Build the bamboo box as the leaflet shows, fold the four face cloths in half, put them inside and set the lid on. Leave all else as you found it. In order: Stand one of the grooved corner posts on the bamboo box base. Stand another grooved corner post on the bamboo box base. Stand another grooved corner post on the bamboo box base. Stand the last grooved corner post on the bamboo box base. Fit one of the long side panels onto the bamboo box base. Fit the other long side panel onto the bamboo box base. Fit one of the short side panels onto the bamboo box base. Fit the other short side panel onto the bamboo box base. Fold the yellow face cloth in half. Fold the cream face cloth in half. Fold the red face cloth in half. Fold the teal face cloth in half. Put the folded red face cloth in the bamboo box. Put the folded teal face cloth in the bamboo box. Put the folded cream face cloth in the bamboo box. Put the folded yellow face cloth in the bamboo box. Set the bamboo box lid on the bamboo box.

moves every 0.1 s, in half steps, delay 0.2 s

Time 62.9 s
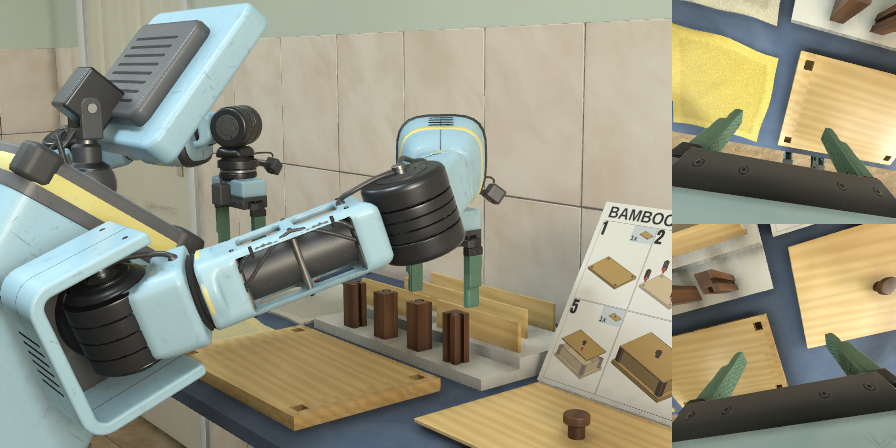C510 R533584592500600501557501418110e518541517 L455583669499600500557501418110e381540688

hold
B503503500
B510510500
B517518500
B522523500
B522522500
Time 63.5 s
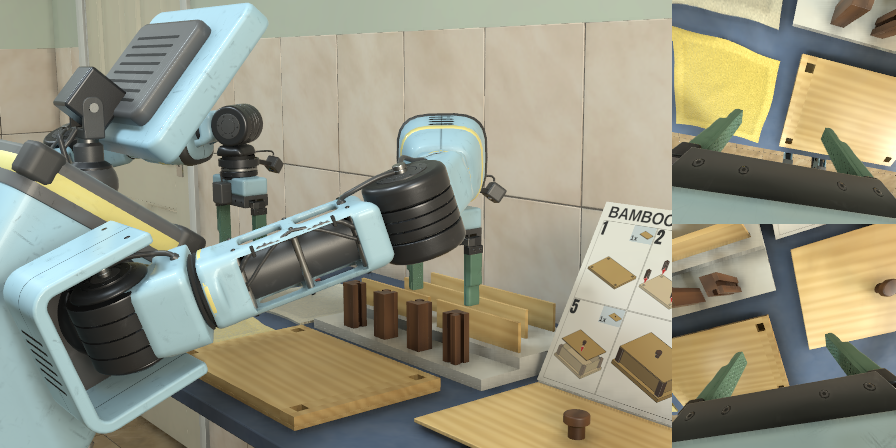C510 R534584595500600501557501418110e518541519 L455583672499600501557501418110e381540690

B517517500
B509509500
hold
hold
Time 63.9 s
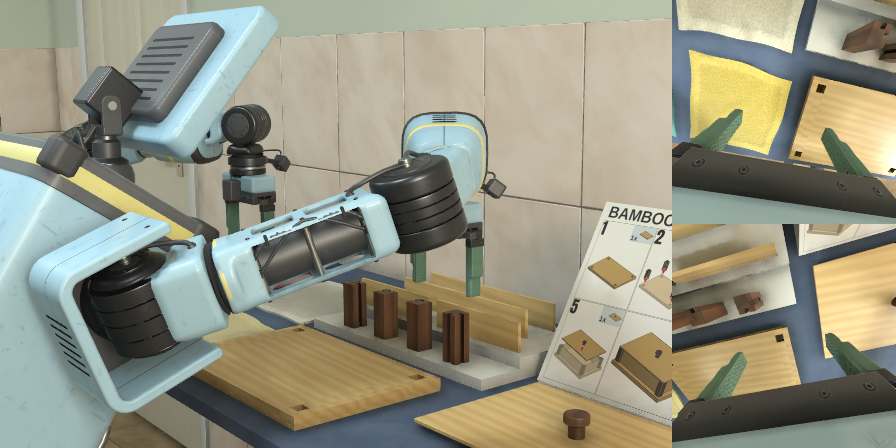C510 R536584608500600501557501418110e520541532 L458583685499600500557500418110e383540703

hold
hold
hold
hold
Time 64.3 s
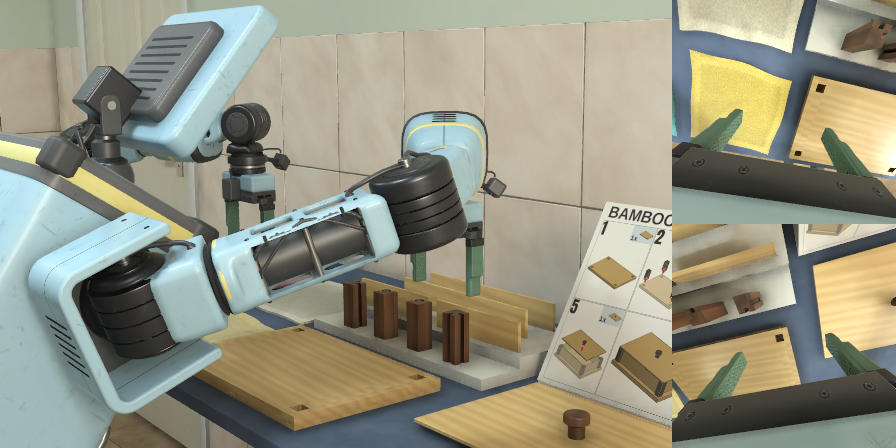C510 R536584607500600501557501418110e520541532 L457583685499600500557501418110e383540703

hold
L507502497
L515504495500500500495
L531504488
L546506484500500500493
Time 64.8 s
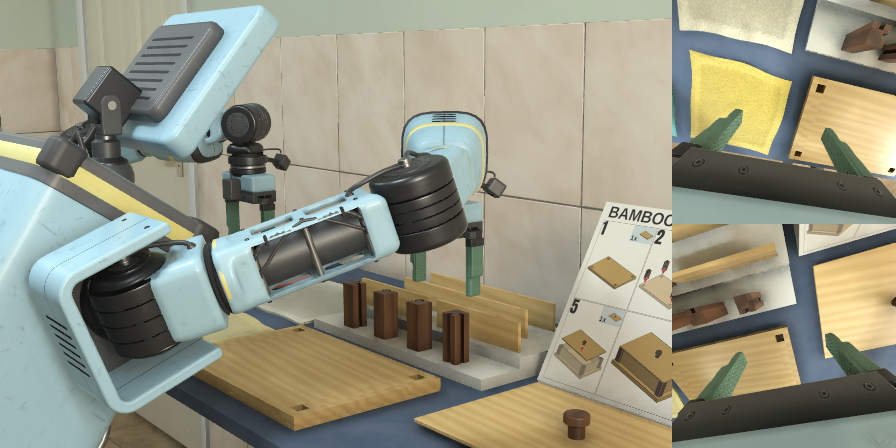C510 R536584607500600501557501418110e520541532 L458583685499600500557501418110e384540703

L562510480
L574514475500500500493
L579514471e573494470
L580514470501500498494
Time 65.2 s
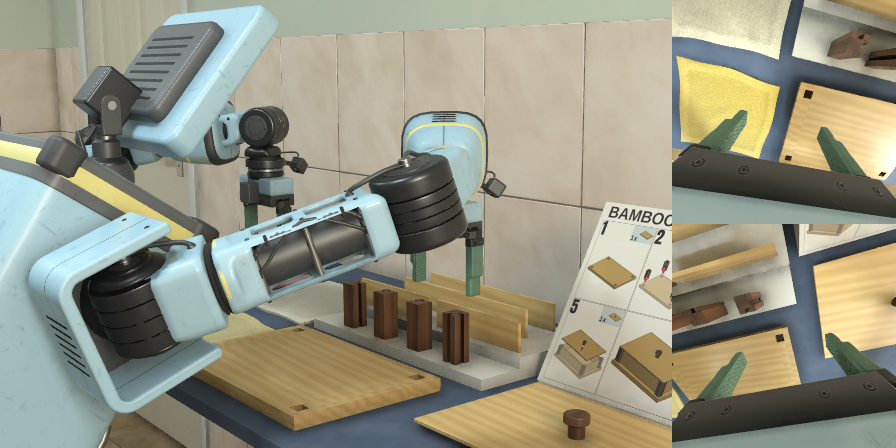C510 R536584607500600501557501418110e520541533 L467585681499600500557500418098e394540701

L582512471
L579514471500500500493
L581514472
L581514472499500497493
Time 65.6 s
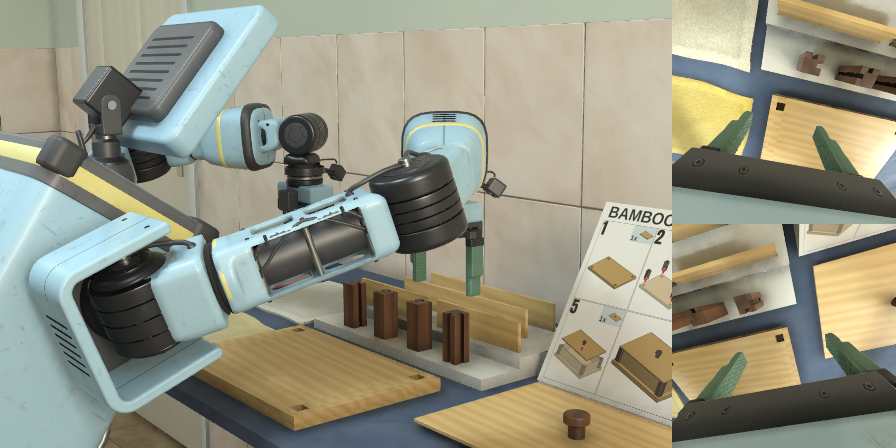C510 R536584607500600501557501418110e520541533 L485588675499600500557501418085e410540693

L579514471
L578512473501500498496e569510434
L567510476e559508435
L552508481
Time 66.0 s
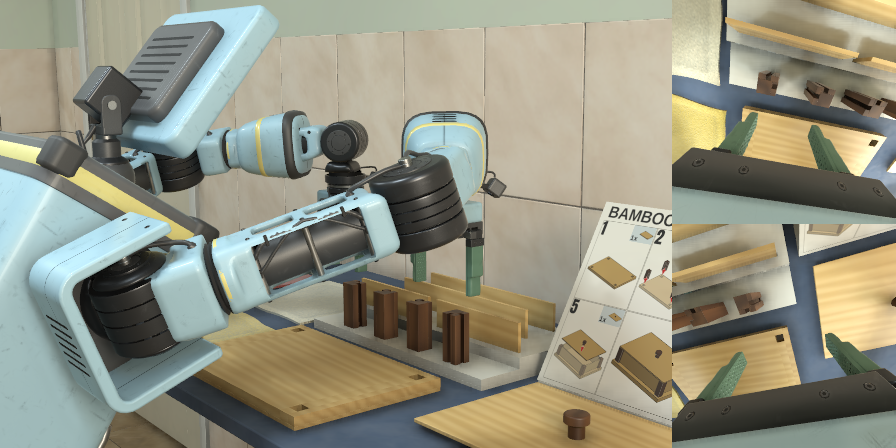C510 R536584607500600501557501418110e520541533 L502591668499600499557500418071e427543682

L535508489
L520504494
L508500498
hold
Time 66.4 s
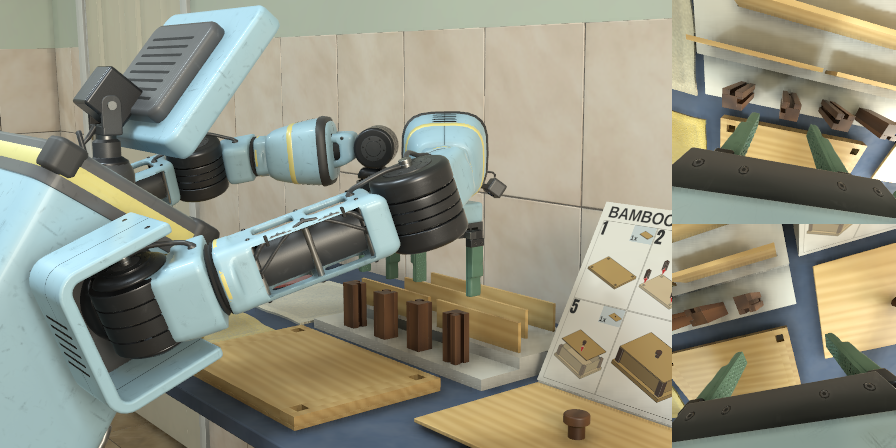C510 R536584607500600501557501418110e520541533 L514593664499600500557500418067e437545670

hold
L502504501500500500497
L503510502500500500495
L504518500
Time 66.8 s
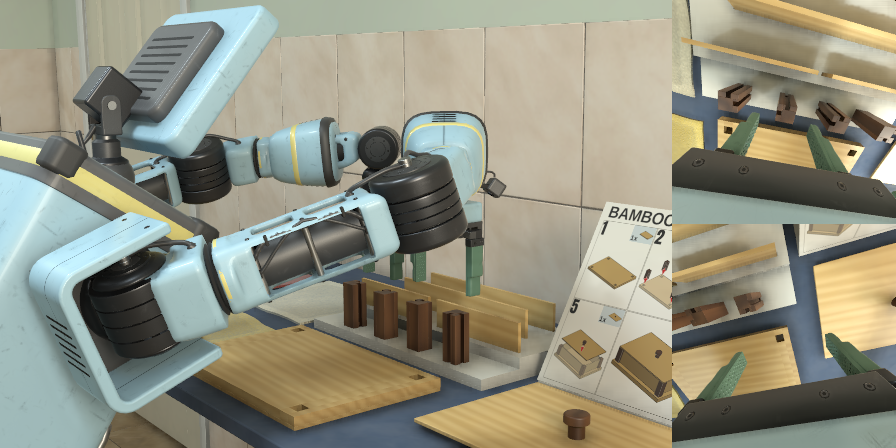C510 R536584607500600501557501418110e520541533 L515593664500600500557500418067e438546668

L504526500500500500496
L504536500
L504544500500500500495
L502546501
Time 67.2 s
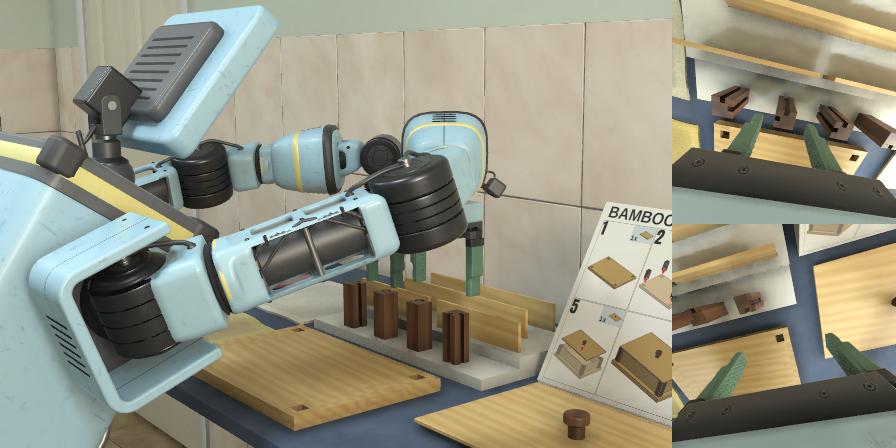C510 R536584607500600501557501418110e520541533 L516598664500600500557500418058e439548668

L502546501500500500497
L500538500
Re500498500 L500530500e499508506
L500520500
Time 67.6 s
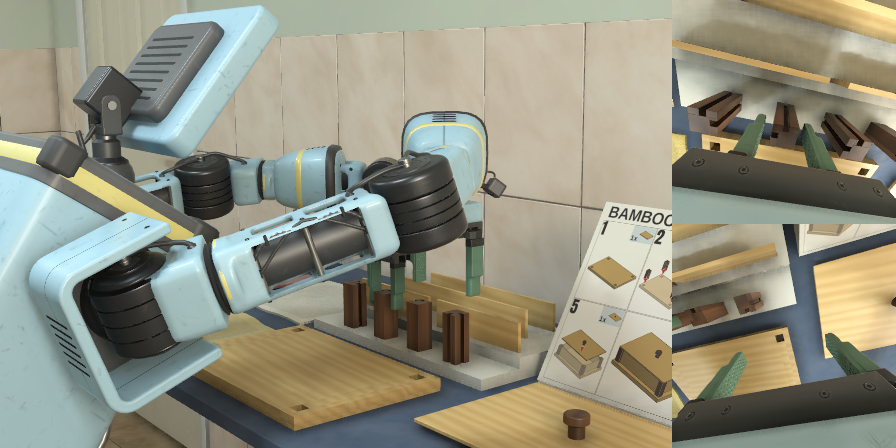C510 R536584607500600501557501418110e520541533 L516608664499600500557500418050e440553670

L500512500
hold
hold
hold
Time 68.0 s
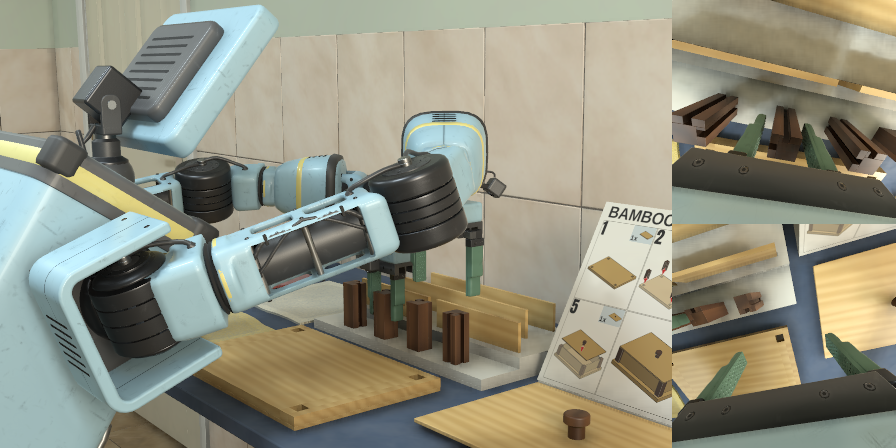C510 R536584607500600501557501418110e520541532 L516612664500600500557500418050e440555670

L500500500500498500460
L500500500500498500460
L500500500500500500460
L500500500500502500468
hold
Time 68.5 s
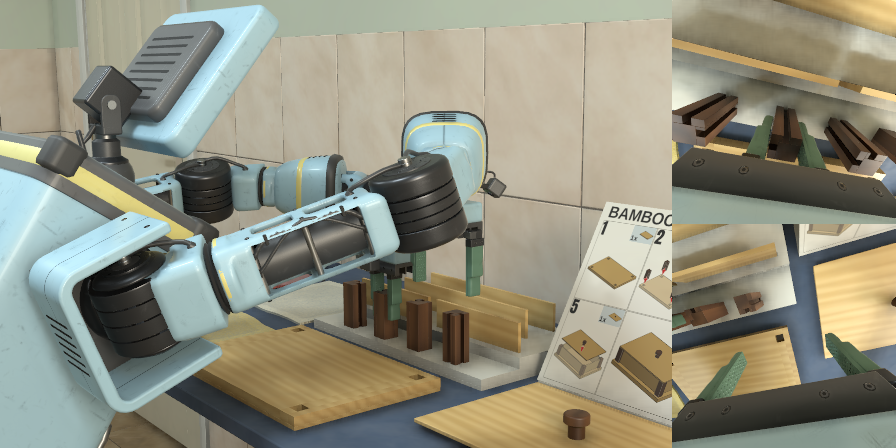C510 R536584607500600501557501418110e520541532 L516612664500600500558500418030e440555670

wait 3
L500492500500500500520
L500480500
L500462500
L495452497
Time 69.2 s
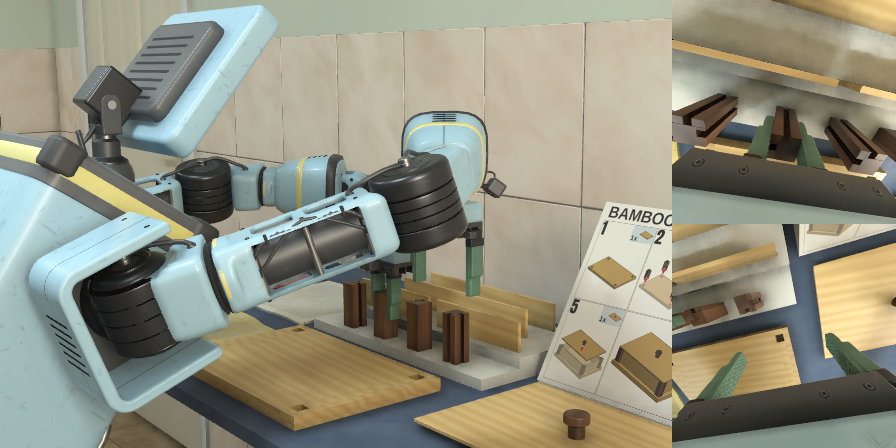C510 R536584607500600501557501418110e520541532 L516611664499600500557500418030e440555670

L478454494500510500500
L459466491500524500500
L442482487500532500500e454472551
L434496485500534500500
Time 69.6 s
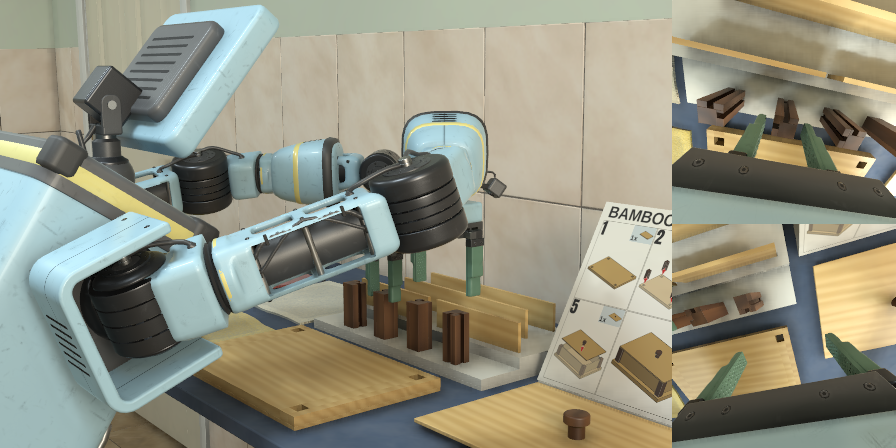C510 R536584607500600501557501418110e520541532 L515602663500600500554500416050e438550671

L432500484500536500500
L435502483500538500500
L435502483499536502500
L434500485499536502500e456492534
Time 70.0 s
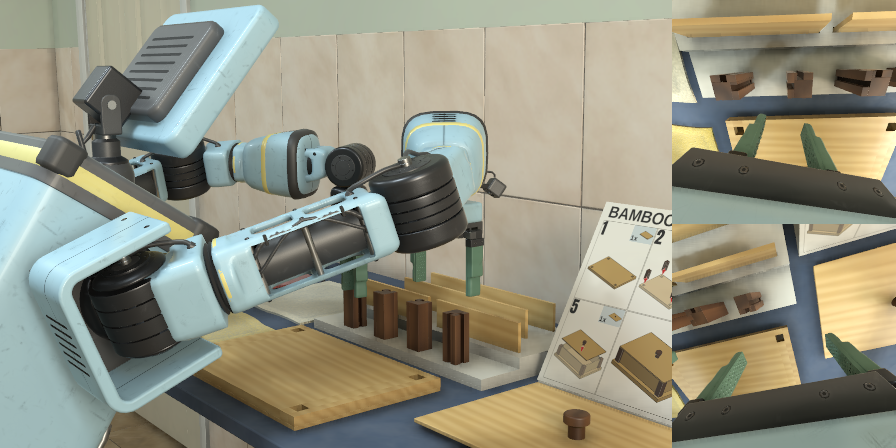C510 R536584607500600501557501418110e520541532 L501600660500600500531500405050e427546683

L434500485499536502500
L432500484499536502500
L435500483500536500500
L435500483500536500500
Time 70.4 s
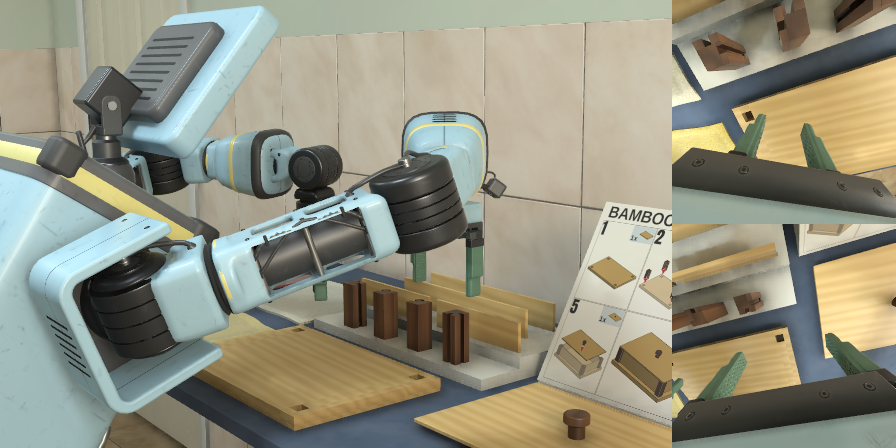C510 R536584607500600501557501418110e520541532 L487600657500600500504500400050e417545691

L433500482499536502500
L434502485499536502500e463496517
L434502485502536501500
L433500482500536500500
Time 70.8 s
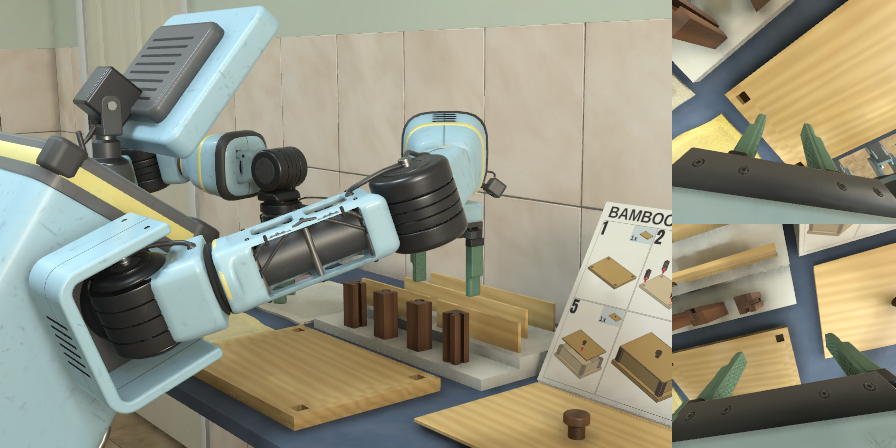C510 R536584607500600501557501418110e520541532 L472600653501600500476500403050e408545697

L435500483499536502500
L434502485499536502500
L434502485500536500500
L434500485502536501500e465500511
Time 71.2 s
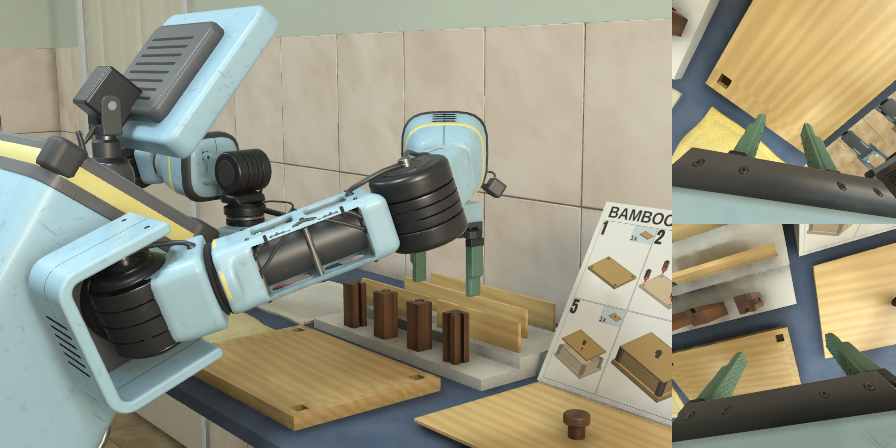C510 R536584607500600501557501418110e520541532 L458600650501600500450500413050e399545701

L435500483501536503500e466496509
L437502484499534502500
L447504486500528500500
L463508491500522500500
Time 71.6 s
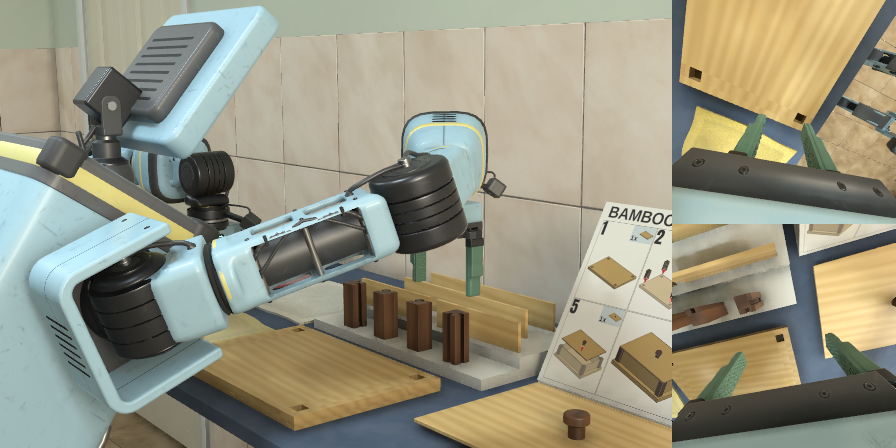C510 R536584607500600501557501418110e520541533 L443600646500600500428500430050e391546704

L480514495499512502500
L494516499
L498512499
L500504500
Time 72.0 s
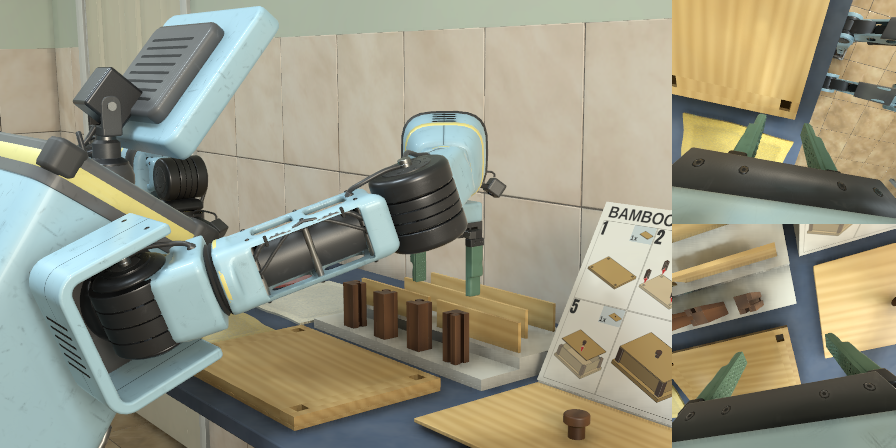C510 R536584607500600501557501418110e520541532 L434602644500600500418500443050e386548705

hold
hold
L504496500500498500500
L508490503500494500500
L514480504500486500500
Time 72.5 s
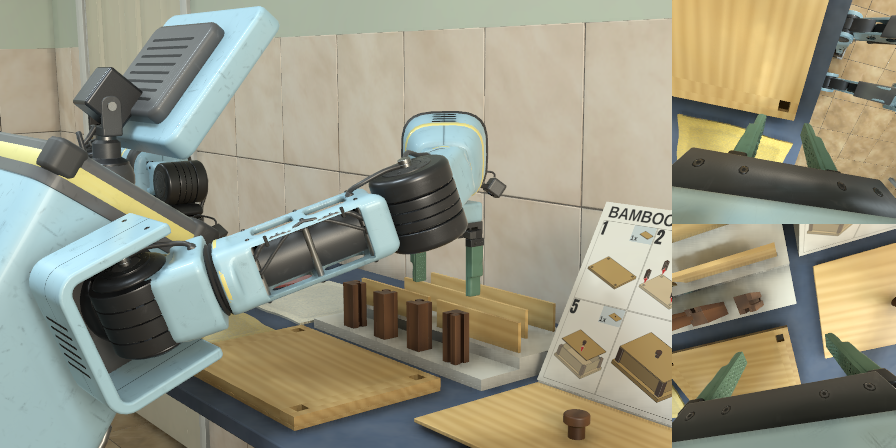C510 R536584607500600501557501418110e520541533 L434603644500600500418500443050e387548705

L523472505500480500500
L537472509500474500500
L551478513500468500500e523480489
L559486515500466500500
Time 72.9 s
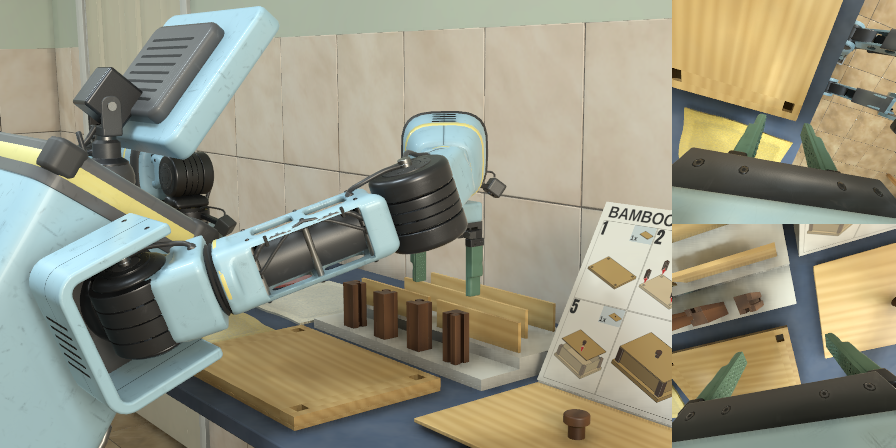C510 R536584607500600501557501418110e520541533 L437599645500600500424500435050e388546704

L563494516500466500500
L566498515500466500500
L566498515501466498500
L565498517501466498500
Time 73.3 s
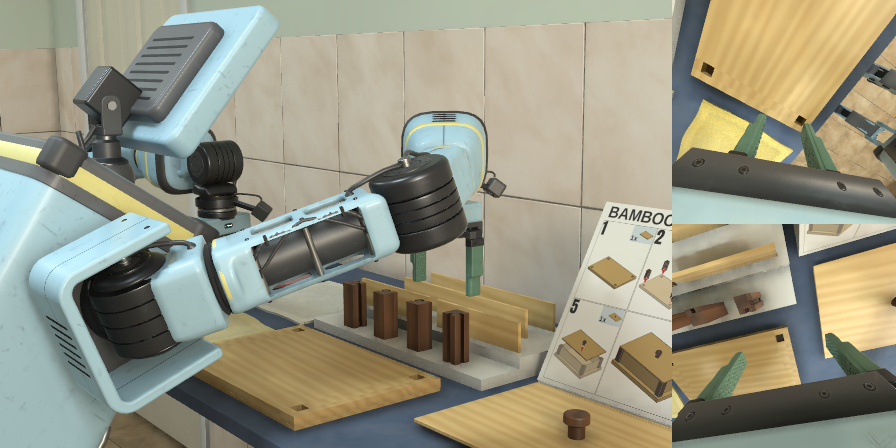C510 R536584607500600501557501418110e520541533 L450596648500600500442499418050e394543702

L565498517500466500500e538490481
L565498517500466500500
L566496515501466498500
L566498515501466498500
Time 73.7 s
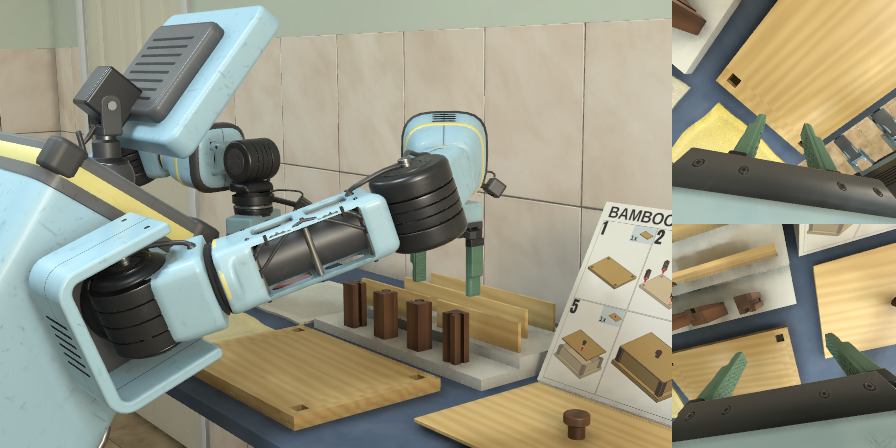C510 R536584607500600501557501418110e520541532 L464596651499600500465500406050e403543698

L565498517500466500500
L563498516500466500500
L563496516501466498500e538494472
L565496517501466498500e541494469
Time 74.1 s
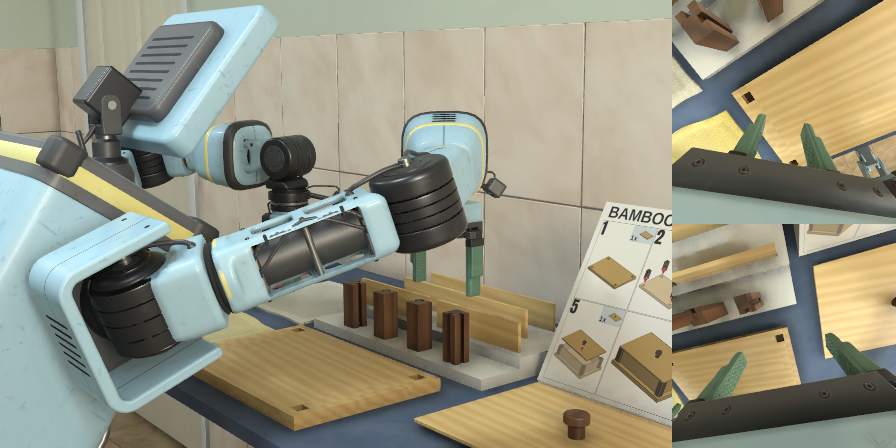C510 R536584607500600501557501418110e520541532 L479595655499600500491500400050e412542694

L568496516499466497500e542498467
L566498515499464497500
L566498515500466500500
L565498517500466500500
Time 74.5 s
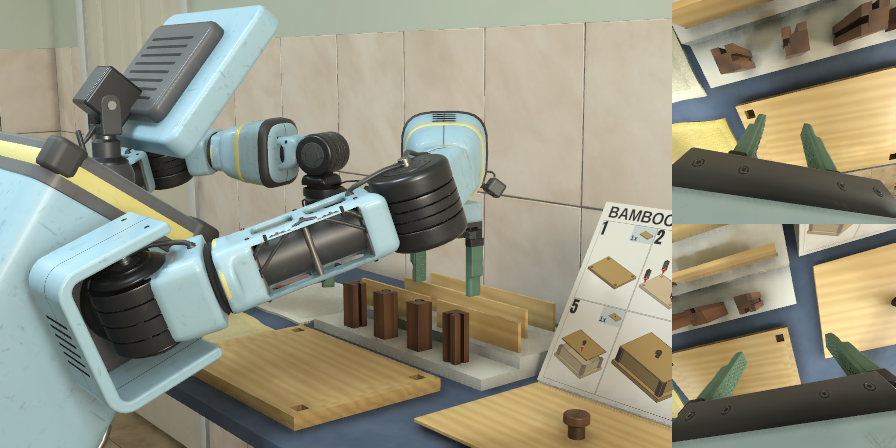C510 R536584607500600501557501418110e520541532 L493594658500600500517500402050e421542687

L565500517501466498500
L562502515501466498500
L554512512500468500500
L539540510500478500500
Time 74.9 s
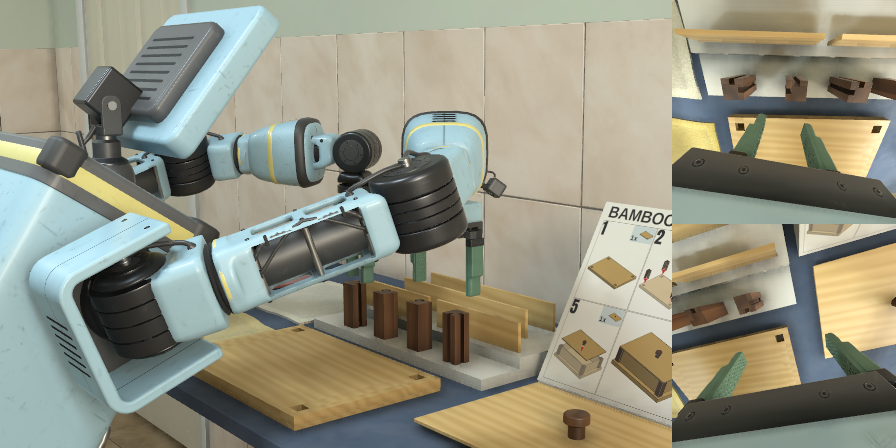C510 R536584607500600501557501418110e520541532 L507594662500600500543500410050e432544677

L525564506
L511568505501498498500e510528499
L503556502
L500538500
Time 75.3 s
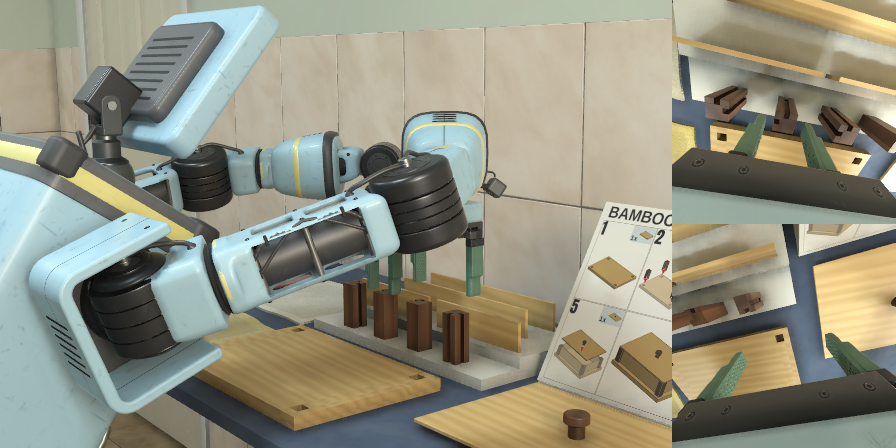C510 R536584607500600501557501418110e520541532 L516602664499600499557500418050e439550669

L500526500
hold
hold
hold
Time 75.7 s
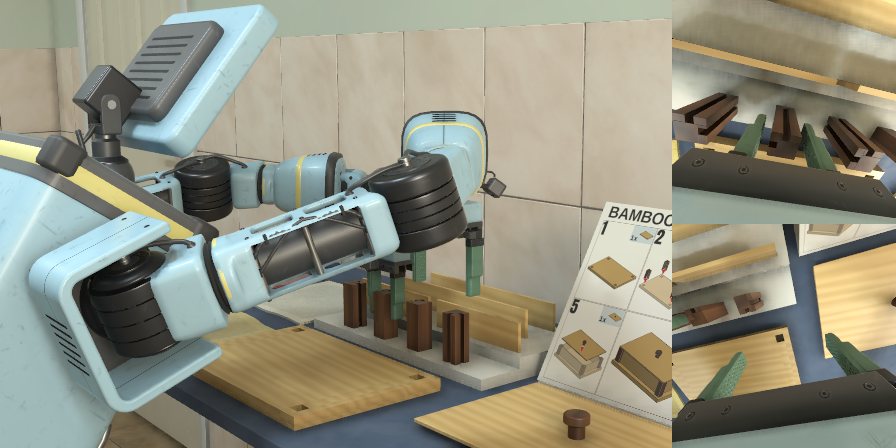C510 R536584607500600501557501418110e520541532 L517611664500600500557500418050e439554670

L500500500
L500500500500500500460
L500500500500500500460
L500500500500500500460
L500500500500500500470
